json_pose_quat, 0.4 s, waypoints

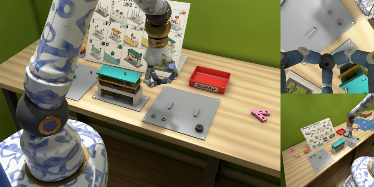R 438 -164 108, 1 -1 -100, -17 98 -1, 20, tips 0 -19 132, 16 9 132, -15 8 131. Base. Camera -343 -363 694, 75 25 -62, 31 -95 -1
{"arm": {"position": [0.438, -0.164, 0.108], "rotation": [0.007, -0.087, 0.996, -0.006], "gripper": 0.020, "thumb": [0.000, -0.019, 0.132], "index": [0.016, 0.009, 0.132], "middle": [-0.015, 0.008, 0.131]}, "base": [0.000, 0.000, 0.000]}

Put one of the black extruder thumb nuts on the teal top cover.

{"arm": {"position": [0.464, -0.097, 0.138], "rotation": [0.006, -0.402, 0.916, -0.001], "gripper": 0.005, "thumb": [0.000, -0.013, 0.129], "index": [0.008, 0.004, 0.127], "middle": [-0.007, 0.004, 0.127]}}
